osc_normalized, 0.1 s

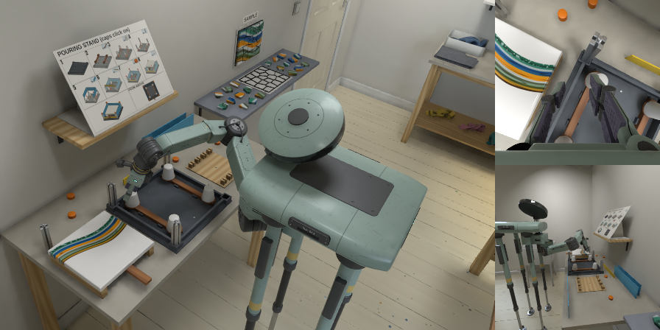R 686 143 968, 37 8 -93, 43 -90 9, 42. Base. Camera -217 973 2085, 36 -70 -62, -84 -54 11

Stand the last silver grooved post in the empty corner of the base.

[0.000, 0.000, 0.000, 0.000, 0.000, 0.000, 0.29, -0.027, 0.040, -0.001]
